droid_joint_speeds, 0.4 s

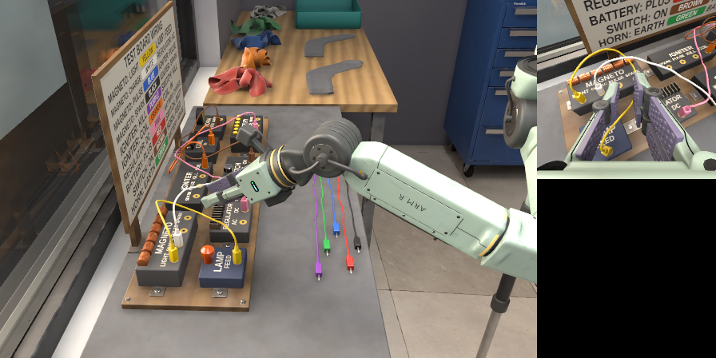R joints -81 80 72 107 95 54 3, 825 166 135, 76 -32 -56, -42 -91 -5, 18. Torso joints 606. Base. Camera 697 854 594, 5 -85 -52, -100 -4 -2

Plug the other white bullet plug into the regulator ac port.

[0.13, 0.07, -0.15, -0.10, -0.57, 0.36, 0.73, 0.85, 0.000, 0.000, 0.000, 0.000]
